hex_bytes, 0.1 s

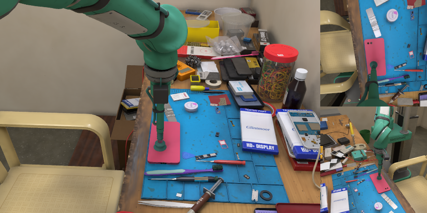R 1 527 573, 0 100 0, 100 0 2, 40. Camera 1297, 0 57 82, 100 0 0

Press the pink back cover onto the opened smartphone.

7FF8017EE800800800000
